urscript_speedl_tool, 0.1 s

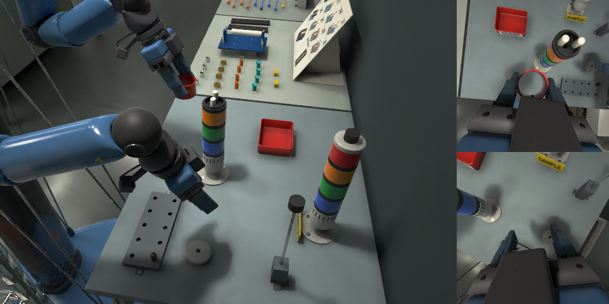R -43 537 442, 40 89 21, 46 0 -89, 68. L -96 445 702, 48 87 -10, -21 0 -98, 55. Base. Camera 1503, 2 69 72, 100 -2 0

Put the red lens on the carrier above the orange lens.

speedl(in_tool([-0.145, 0.105, 0.131, -0.19, 0.09, 0.37]), a=5) # right
rq_move(70) # right
speedl(in_tool([0.165, 0.111, -0.095, -0.05, -0.08, 0.06]), a=5) # left
rq_move(123) # left
set_base([0.000, 0.000, 0.00])
